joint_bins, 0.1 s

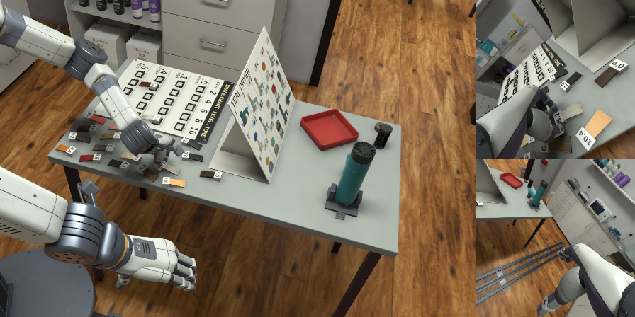R joints -4 141 -35 125 -28 1 158, 418 -451 1087, 0 0 -100, 100 0 0, 96, tips 15 -12 123, 21 106 124, 4 106 125, -13 107 122, -28 104 102. L joints 50 13 -82 87 22 -109 126, 507 63 824, 0 0 -100, -54 -84 0, 12, tips 15 -27 124, 15 -63 125, 6 -43 71, -10 -40 63, -21 -39 57. Torso joints 770. Base. Camera 388 -856 1827, 25 64 -72, 96 -27 9

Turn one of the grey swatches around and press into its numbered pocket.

128 128 128 128 128 128 128 255 128 128 128 128 128 128 128 128 128 128 128 128 128 128 128 132 133 124 136 130 130 124 0 128 128 128 128 128 128 128 128 128 128 128 128 128 128 128 128 128 128 128
